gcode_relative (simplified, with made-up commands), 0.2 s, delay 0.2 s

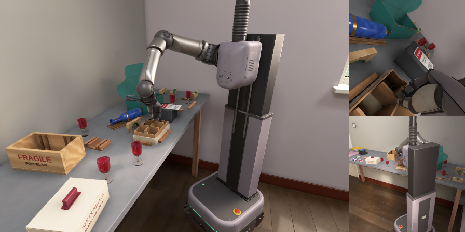R 447 -149 77, 1 -2 -100, -83 -56 0, 0, tips 12 34 104, 18 43 106, 3 41 105, -10 43 102. Base. Camera 886 632 468, -54 -75 -39, -81 59 0

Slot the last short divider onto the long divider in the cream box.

G91 G1 X-0.3 Y0.6 Z2.0
